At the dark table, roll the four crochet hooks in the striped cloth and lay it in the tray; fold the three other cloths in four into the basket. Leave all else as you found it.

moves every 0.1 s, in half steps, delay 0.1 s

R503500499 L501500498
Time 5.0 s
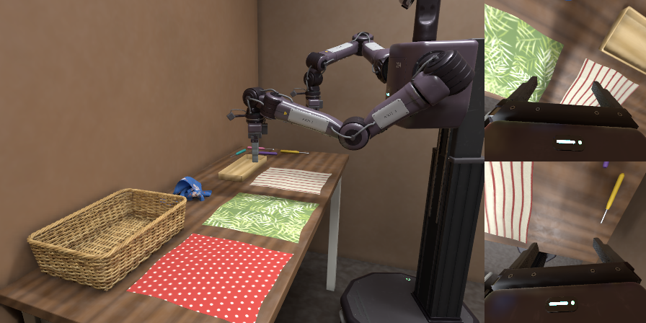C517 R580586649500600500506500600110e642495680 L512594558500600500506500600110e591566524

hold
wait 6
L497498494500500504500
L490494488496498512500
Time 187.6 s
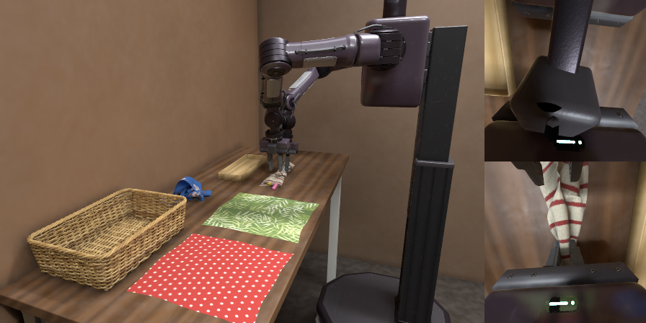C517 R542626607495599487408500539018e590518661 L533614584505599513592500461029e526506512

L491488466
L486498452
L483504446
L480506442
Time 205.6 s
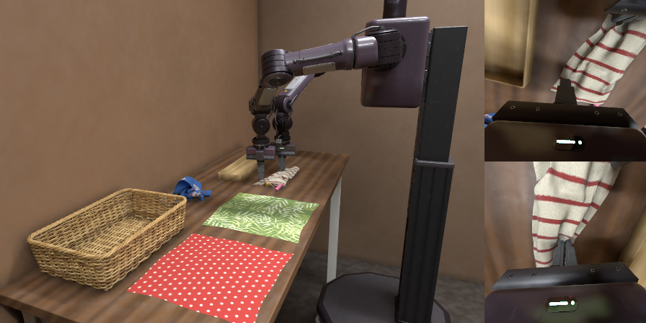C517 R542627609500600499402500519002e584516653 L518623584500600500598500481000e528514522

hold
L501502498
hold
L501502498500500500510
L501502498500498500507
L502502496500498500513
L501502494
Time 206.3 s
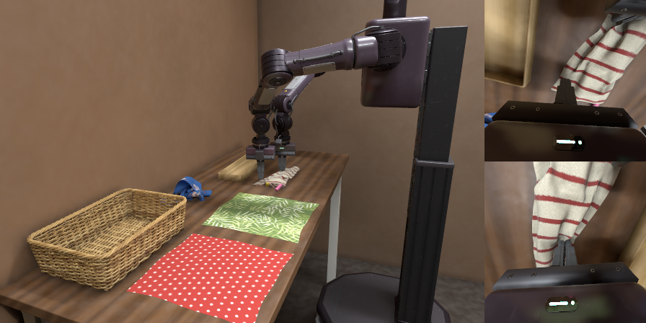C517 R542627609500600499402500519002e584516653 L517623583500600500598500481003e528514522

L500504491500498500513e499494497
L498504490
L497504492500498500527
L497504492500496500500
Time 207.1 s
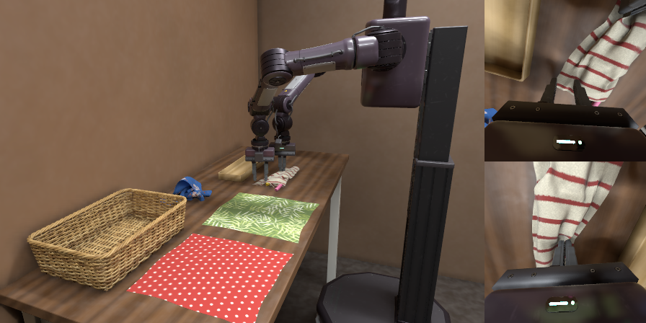C517 R542627609500600499402500519002e584516653 L517624580500600500599500485033e528514520

L501512498
L501512498
L502512501
L502510501
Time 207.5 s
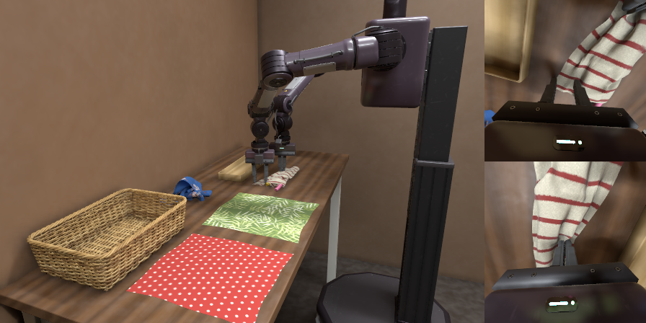C517 R542627609500600499402500519002e584516653 L517627580500600500599500484033e528515521

hold
hold
hold
L503504499502500501495
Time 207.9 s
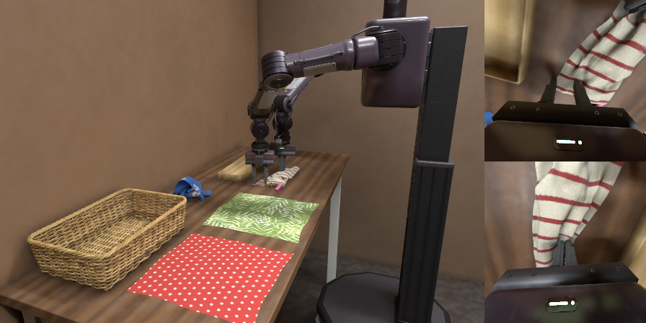C517 R542627609500600499402500519002e584516653 L517627580500600500599500484033e528516521

hold
L502504501500500500500
hold
hold
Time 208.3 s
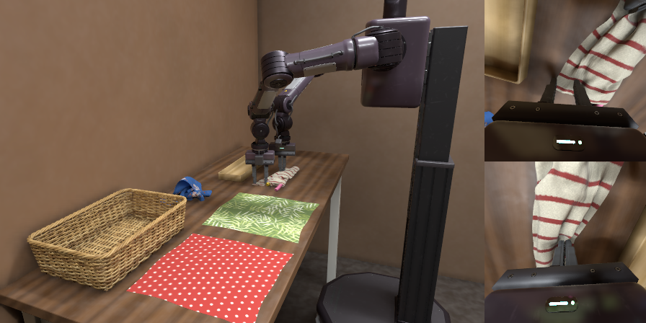C517 R542627609500600499402500519002e584516653 L517627580500600500599500484030e528516521

hold
L501504498500500500496
hold
hold
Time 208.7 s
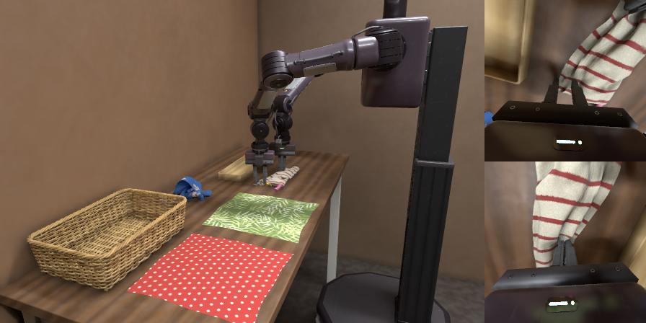C517 R542627609500600499402500519002e584516653 L517627580500600500599500484024e528516521

hold
L503504499500500500496
hold
hold
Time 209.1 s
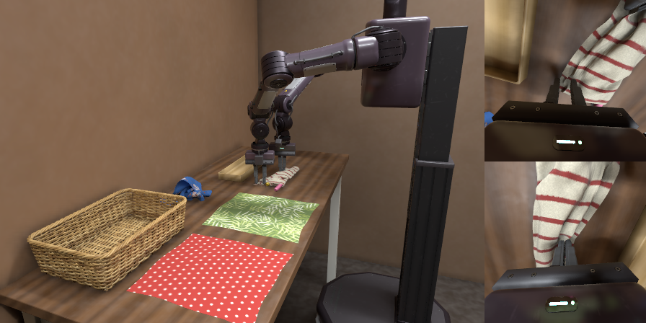C517 R542627609500600499402500519002e584516653 L517627580500600500599500484020e528516521

hold
L503504499500500500496
hold
hold
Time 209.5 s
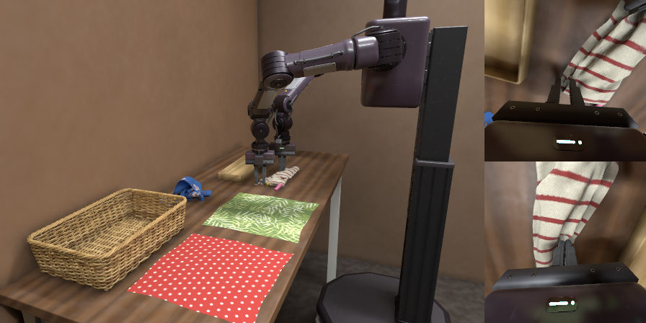C517 R542627609500600499402500519002e584516653 L517627580500600500599500484016e528516521

hold
L501504498500500500495
hold
hold
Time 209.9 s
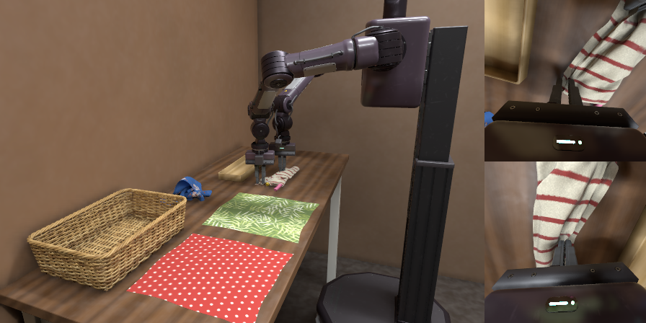C517 R542627609500600499402500519002e584516653 L517627580500600500599500484012e528516521

hold
L503504499500500500497
L503504499500500500497
L501504498500500500497
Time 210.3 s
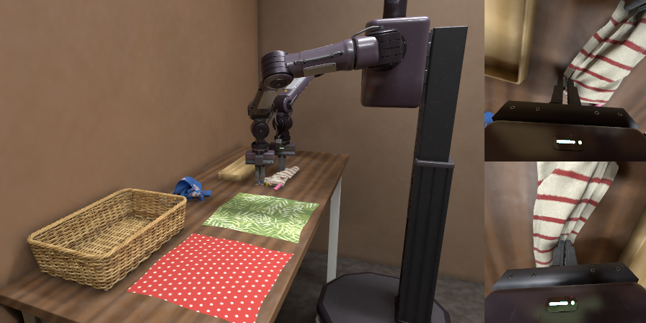C517 R542627609500600499402500519002e584516653 L517627580500600500599500484008e528516521

hold
L501504498500500500497
hold
hold
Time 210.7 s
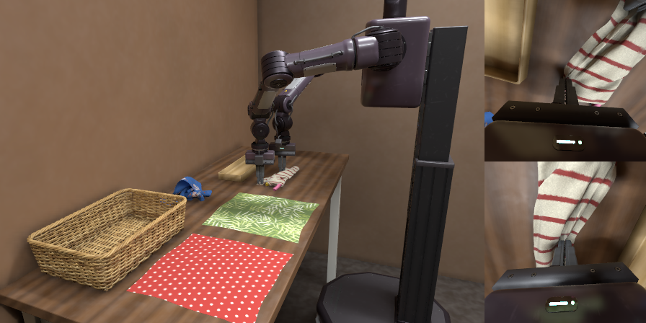C517 R541627609500600499402500519002e584516653 L517627580500600500599500484002e528516521

L501504498500500500504
hold
hold
hold
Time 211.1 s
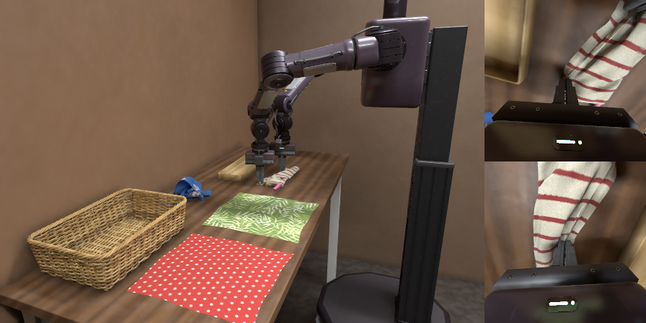C517 R541627609500600499402500519002e584516653 L517627580500600500599500484002e528516520

hold
hold
hold
hold
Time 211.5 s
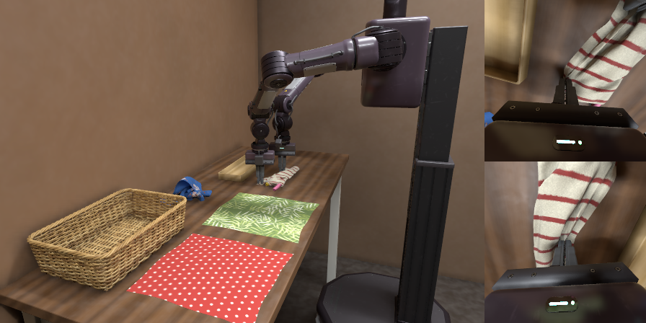C517 R541627609500600499402500519002e584516653 L517627580500600500599500484002e528516520

hold
hold
hold
hold
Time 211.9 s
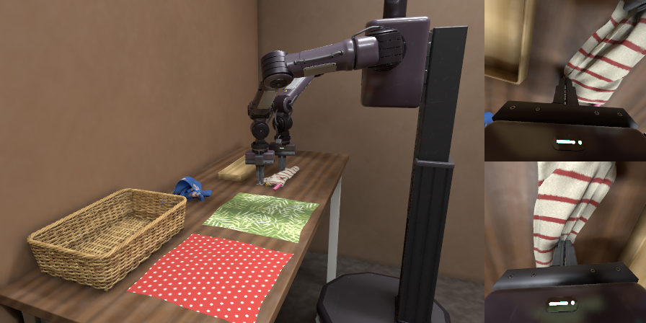C517 R541627609500600499402500519002e584516653 L517627580500600500599500484002e528516520

hold
hold
hold
hold
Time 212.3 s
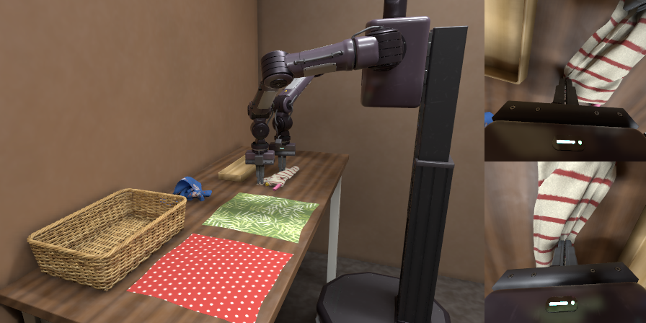C517 R541627609500600499402500519002e584516653 L517627580500600500599500484002e528516520

hold
hold
hold
hold
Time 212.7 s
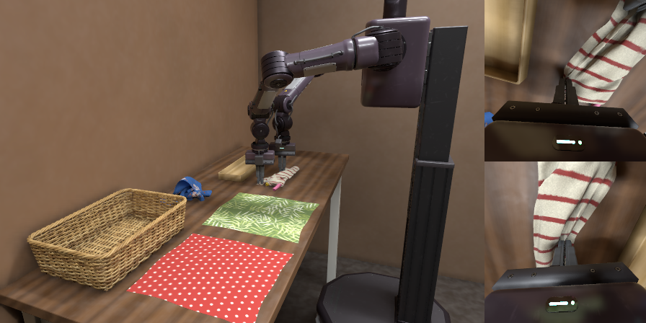C517 R541627609500600499402500519002e584516653 L517627580500600500599500484002e528516520

hold
hold
hold
hold
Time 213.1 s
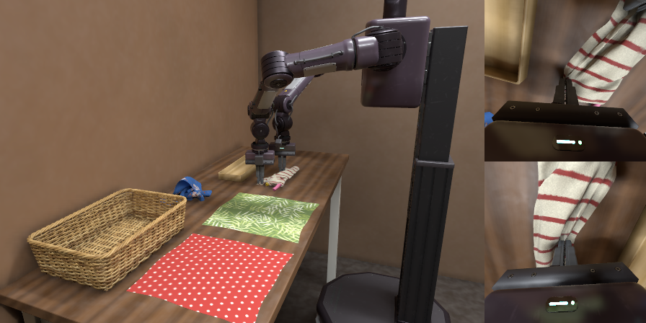C517 R541627609500600499402500519002e584516653 L517627580500600500599500484002e528516520

R502500501 L503500499
R502492501 L504492497
R502482501 L504480497
R503472499 L504472497
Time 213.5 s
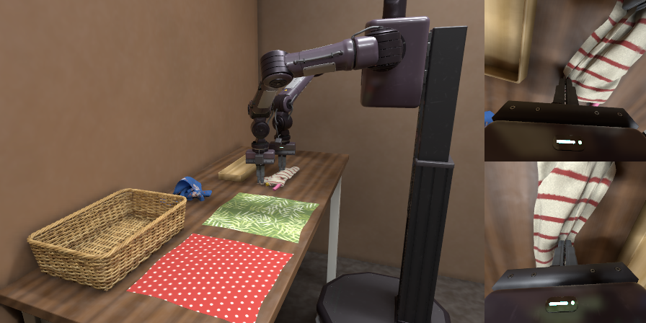C517 R541626609500600499402500519002e584515654 L517626580500600500599500484002e528515520

R503468499 L506468497
R503468499501502498500 L508466497
R505470498501506498500 L512468495500504500500
R508472497500508500500 L515472492500510500500
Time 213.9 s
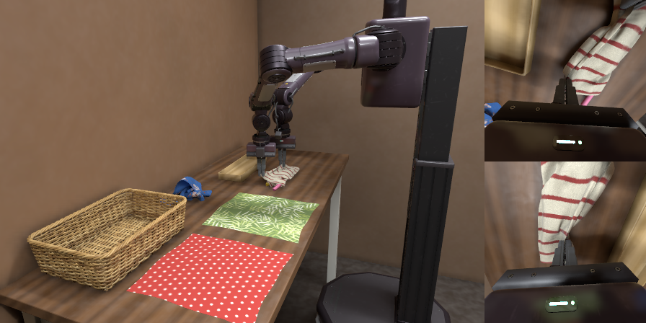C517 R542619609500600500402500520002e584511655 L518619579500600500599500484002e527511517

R511472497500510500500 L520472492500514500500
R513474498500514500500 L522474491500516500500e497476492
R513476498500514500500 L522474491500516500500
R512476495500514500500 L525476491498516499500
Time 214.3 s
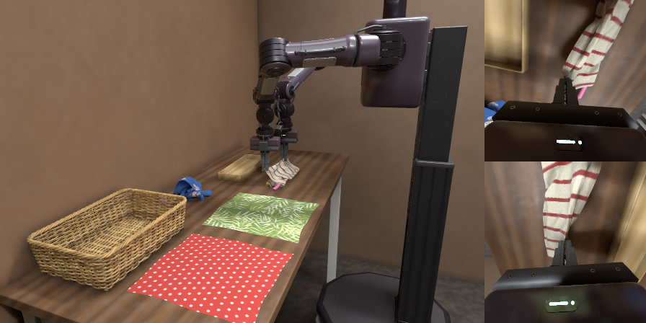C517 R544613609500600500404500529002e586509658 L522612578500600500596500473002e527506514

R513478496502514501500 L525476491500516500500
R516480495502512501500 L526478489500514500500
R520482492500508500500e505486507 L527482487500510500500
R524488492 L530488486500506500500
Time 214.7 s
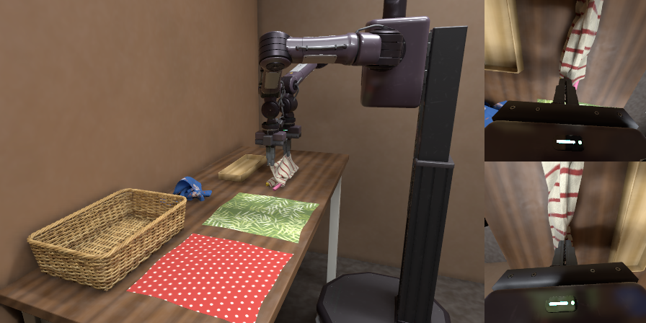C517 R547607608500600500407499538002e587507660 L528607575500600500593500463002e526502511

R528492490500502500500 L532490487
R529492488 L534492486
R529494488 L534494486
R529494488 L532494485
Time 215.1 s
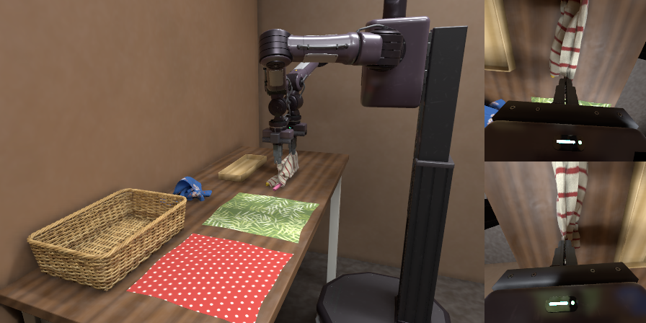C517 R552605605499600500408499539002e588505661 L534604572500600500592500461002e526501508

R528494490 L532494487
R525494491 L529494488e501492498
R520496492 L523496490
R513498496 L517498493
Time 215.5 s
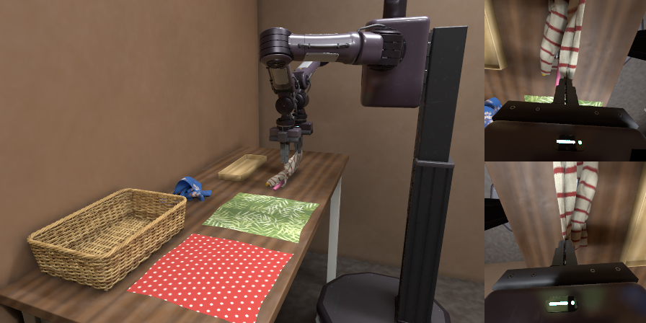C517 R558603603500600500408500539002e589505662 L541603570500600500592500461002e526500506

R508500497
hold
hold
hold
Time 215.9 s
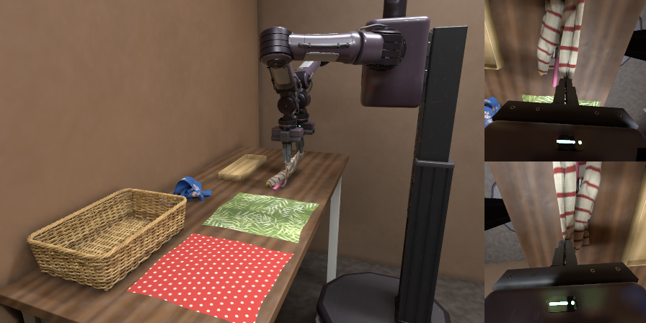C517 R559603603500600500408500539002e590505663 L542603569500600500592500461002e526500506

R506502497 L509502496
R515502492 L517504493
R526504489 L528506490
R534508486 L537510485
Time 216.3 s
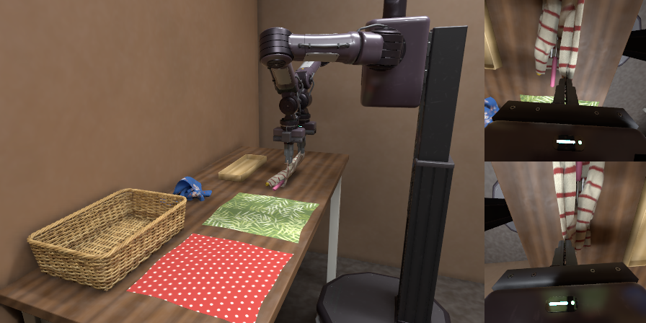C517 R561603602500600500408500539002e590505663 L544603568500600500592500461002e526500505

R540512485 L541514483
R541518483 L541520481
R540524485 L541524483
R537528485e495512493 L538528484
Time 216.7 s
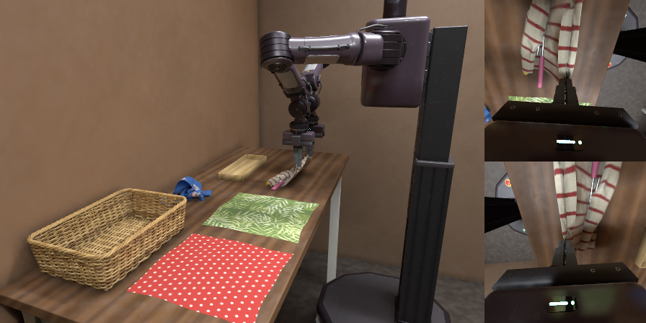C517 R569606598500600500408500539002e590508663 L553606564500600500592500461002e526503505

R534532486e494516490 L534532486
R533536488 L532536487
R529538488 L529540488
R525540491 L525540491e503522515
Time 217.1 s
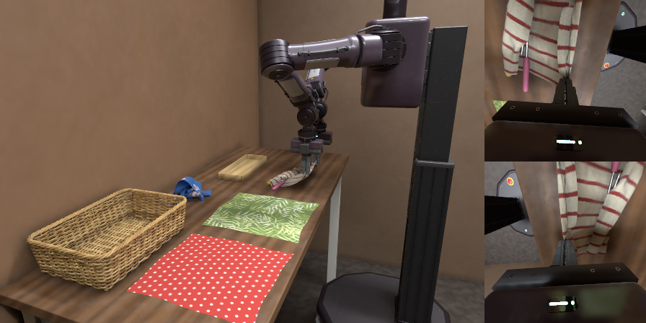C517 R577613595500600500408500539002e589512661 L560613561500600500592500461002e526508506

R520542492 L520542492
R517540493 L514540494
R512532495 L512532495
R506520497 L508520497
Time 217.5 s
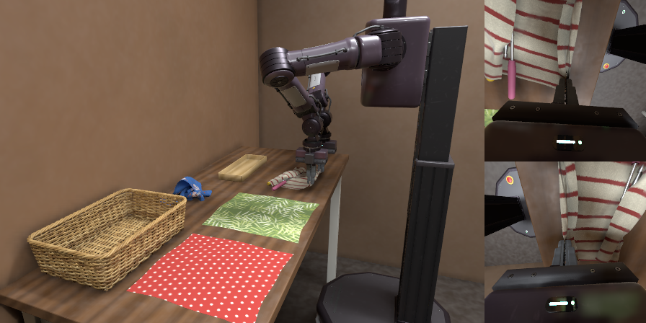C517 R580622594500600500408500539002e588518659 L564622560500600500592500461002e527514508

R504510500
R502504501 L501504498
hold
hold
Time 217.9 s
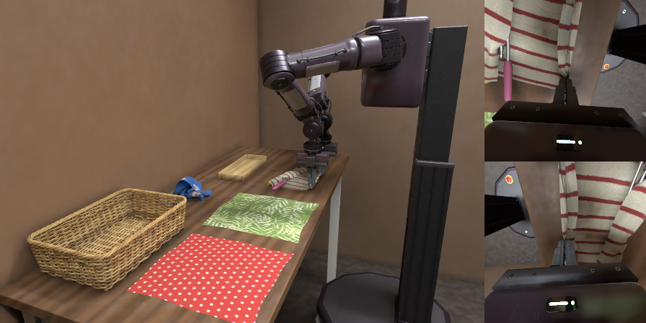C517 R581624594500600500408500539002e589520659 L564624560500600500592500461002e527515508

hold
R504502497500500500510 L504500500500500500510
R506502497500500500512 L505500498500500500512
R509502496 L509502496
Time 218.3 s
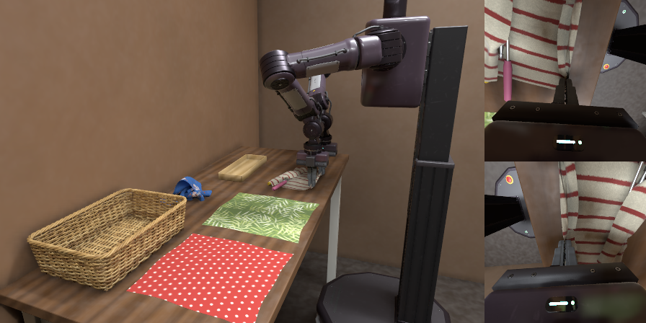C517 R581624593500600500408500539002e589520659 L564624560500600500592500461002e527515508

R511500497500500500519 L512500495500500500520
R511494497 L512494495
R511484497 L508488493
R508472497 L502478492500502500500
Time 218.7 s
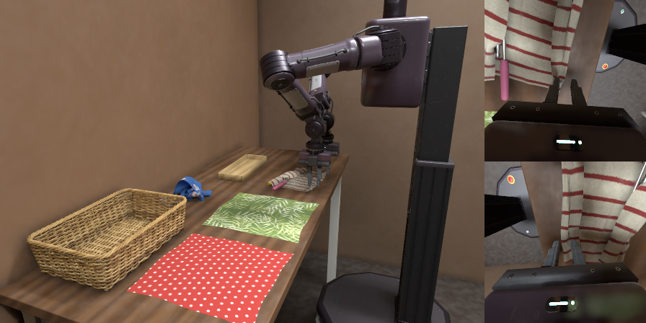C517 R583623593500600500408500539022e589521658 L566623558500600500592500461022e527516508

R505464498 L491470491502502501497
R504468500 L471474487505506498500
R506476501 L450484483508510497500
R504486505 L434494479511514497500e510468424
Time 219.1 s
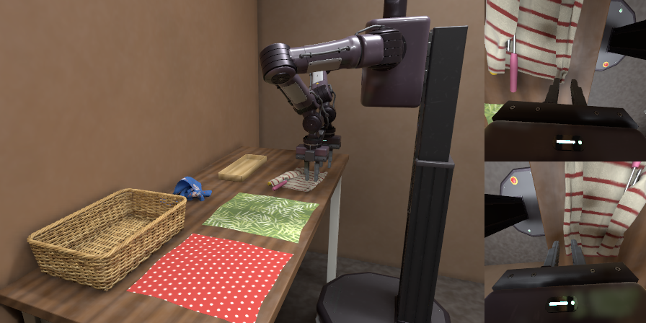C517 R584616593500600500408500539022e589517660 L562617556501600503591500458021e527511502

R504492505 L425498479513516498495e516472422
R504494505 L422500482513516498500e522494419
R504496505e500488504 L422504482511514497496e523506431
R503498504 L426510486511512497500
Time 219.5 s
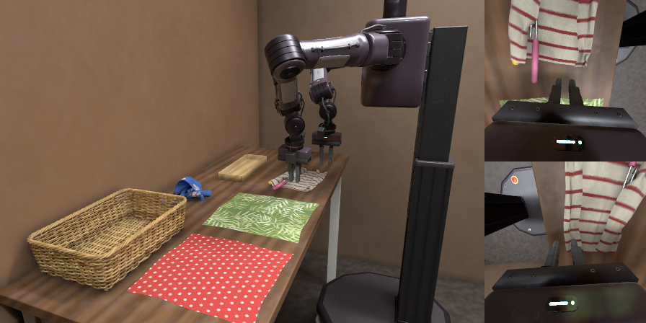C517 R585613594500600500408500539022e589515661 L543616551505599512585502447010e532507481

R503498504 L430516495508510497497
L436524505
L445530510502502501497
L460530511
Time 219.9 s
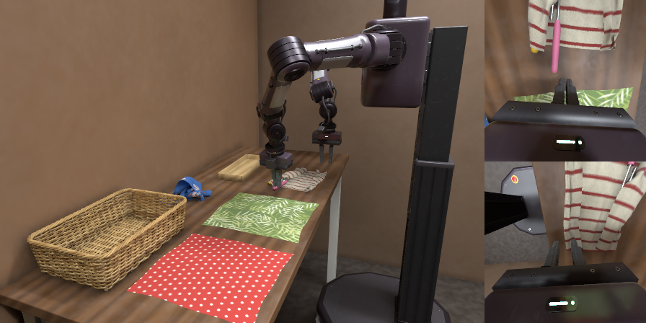C517 R585613594500600500408500539022e589514661 L530620551507598516582503443000e532508480

L476528508
L490522506
L498514504
hold
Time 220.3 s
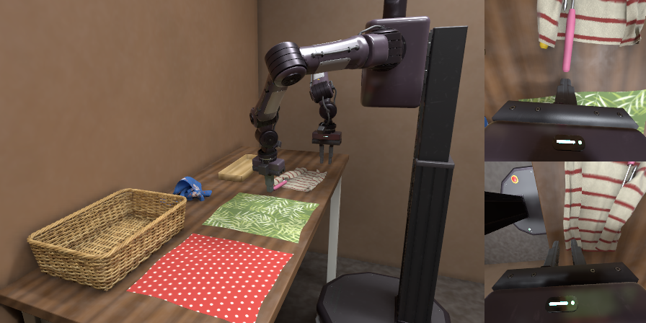C517 R585613594500600500408500539022e589514661 L525626553507598516582504443000e531511484

L503502499
hold
hold
L505500503
L508500506
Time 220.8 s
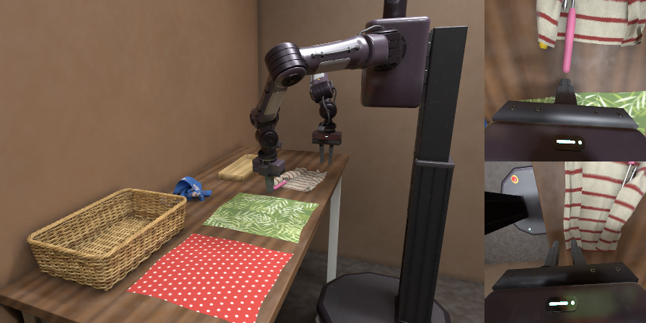C517 R585613594500600500408500539022e589514661 L525626553507598516582504443000e531511484

L510502512
L511502517e493500521
L513502518
L514500521
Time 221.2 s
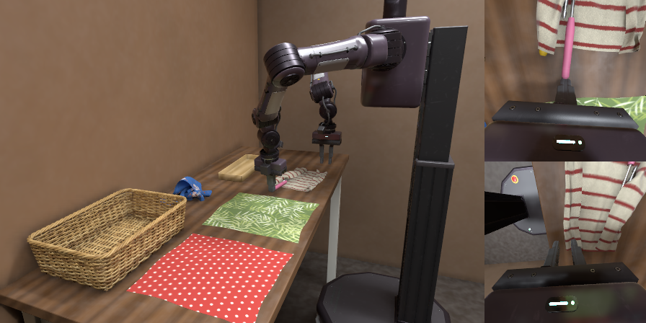C517 R585613594500600500408500539022e589514661 L527626556507598516582504443000e530512487

L515500519
L515500519
L515502519
L514502521
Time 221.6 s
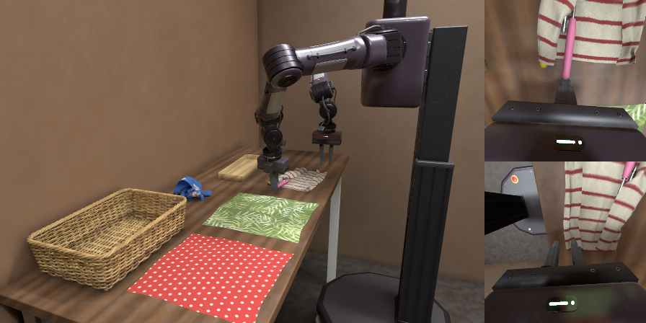C517 R585613594500600500408500539022e589514661 L530626561507598516582504443000e529512490

L514502521
L515502519
L515500519
L514500521
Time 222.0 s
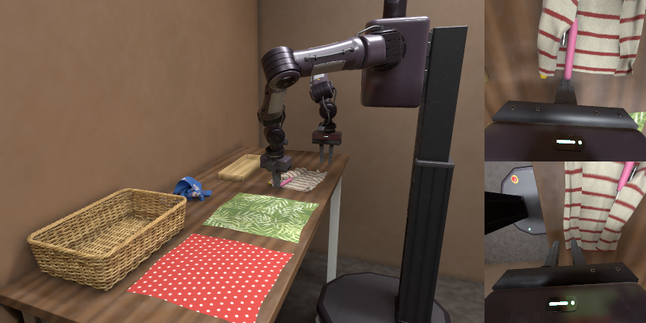C517 R585613594500600500408500539022e589514661 L533626566507598516582504443000e528514494

L514500521
L515502519
L515502519
L513500518
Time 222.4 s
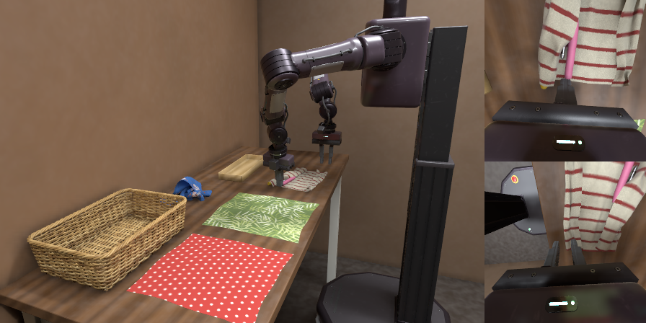C517 R585613594500600500408500539022e589514661 L536626569507598516582504443000e528515497

L510500512
L507502508
hold
hold
